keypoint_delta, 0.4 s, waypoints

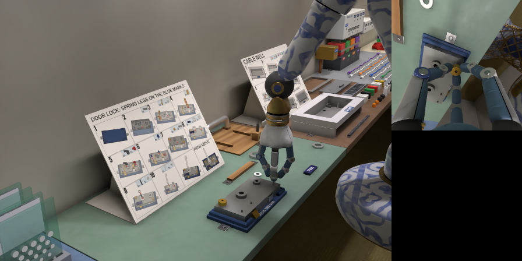R 206 537 1042, -1 100 -2, 72 -1 -69, 16, tips 0 -18 146, 14 7 146, -13 7 146. Base. Camera 1426, -1 36 93, 100 2 0

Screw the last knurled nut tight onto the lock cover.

R500514500511500490489500510t500509496i494495497m507494496 B500500500
